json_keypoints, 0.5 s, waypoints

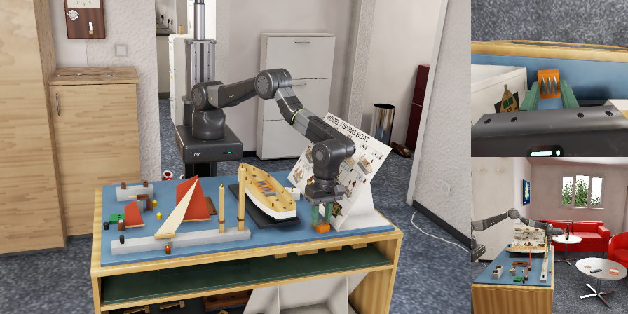R 786 210 41, 0 0 -100, 15 -99 0, 35. Base. Camera 1912 -375 713, -90 24 -35, 25 97 3
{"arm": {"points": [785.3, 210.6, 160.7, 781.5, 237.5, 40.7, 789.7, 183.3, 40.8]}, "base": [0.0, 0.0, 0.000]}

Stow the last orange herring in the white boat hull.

{"arm": {"points": [786.1, 210.5, 173.4, 782.3, 232.5, 53.3, 789.3, 187.9, 53.4]}, "base": [0.0, 0.1, 0.000]}
